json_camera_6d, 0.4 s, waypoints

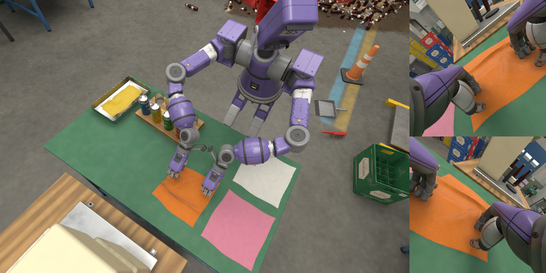R -124 178 1083, -6 53 85, -54 69 -47, 25, tips 15 27 125, 21 67 125, 4 67 125, -12 68 121. L 14 244 1053, -6 53 84, 54 -69 48, 26, tips 15 -26 124, 21 -67 125, 4 -67 125, -12 -68 121. Base. Camera 1035, 6 -53 -85
{"right": {"position": [-0.124, 0.178, 1.083], "rotation": [0.838, 0.489, -0.241, -0.541, 0.694, -0.474], "gripper": 0.025, "thumb": [0.015, 0.027, 0.125], "index": [0.021, 0.067, 0.125], "middle": [0.004, 0.067, 0.125], "ring": [-0.012, 0.068, 0.121]}, "left": {"position": [0.014, 0.244, 1.053], "rotation": [-0.841, -0.485, 0.242, 0.538, -0.694, 0.479], "gripper": 0.026, "thumb": [0.015, -0.026, 0.124], "index": [0.021, -0.067, 0.125], "middle": [0.004, -0.067, 0.125], "ring": [-0.012, -0.068, 0.121]}, "base": [0.000, 0.000, 0.000]}

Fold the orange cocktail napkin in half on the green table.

{"right": {"position": [-0.121, 0.174, 1.088], "rotation": [0.838, 0.489, -0.240, -0.541, 0.695, -0.473], "gripper": 0.026, "thumb": [0.014, 0.026, 0.124], "index": [0.022, 0.067, 0.126], "middle": [0.004, 0.067, 0.125], "ring": [-0.012, 0.068, 0.121]}, "left": {"position": [0.017, 0.243, 1.056], "rotation": [-0.841, -0.484, 0.243, 0.538, -0.695, 0.477], "gripper": 0.026, "thumb": [0.015, -0.026, 0.124], "index": [0.021, -0.067, 0.125], "middle": [0.004, -0.067, 0.126], "ring": [-0.013, -0.067, 0.121]}, "base": [0.000, 0.000, 0.000]}
